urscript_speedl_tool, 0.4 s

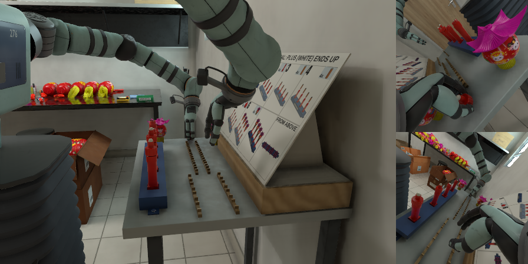R 29 175 571, -23 97 -3, -11 0 99, 30, tips 13 18 105, 18 60 105, 4 61 105. L -32 307 1010, 0 100 0, -8 0 100, 19, tips 13 -22 105, 18 -54 106, 3 -54 105. Base. Camera 1107, 0 28 96, 100 0 0

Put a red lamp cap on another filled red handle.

speedl(in_tool([0.000, 0.000, 0.000, 0.00, 0.00, 0.00]), a=5) # right
rq_move(159) # right
set_thumb([0.000, 0.000, 0.000]) # right
set_index([0.000, 0.000, 0.000]) # right
set_middle([0.000, 0.000, 0.000]) # right
speedl(in_tool([0.057, -0.091, -0.062, 0.20, -0.18, -0.33]), a=5) # left
rq_move(241) # left
set_thumb([0.001, -0.007, -0.002]) # left
set_index([-0.001, 0.003, 0.000]) # left
set_middle([0.000, 0.003, -0.001]) # left
set_base([0.000, 0.000, 0.000])
